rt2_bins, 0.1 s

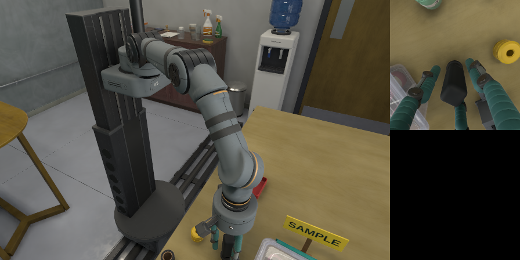R 600 -342 34, 1 -1 -100, -97 -23 -1, 54. Camera 675 -680 654, -39 73 -57, 88 47 0

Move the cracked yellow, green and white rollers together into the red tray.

0 128 128 144 128 128 128 148
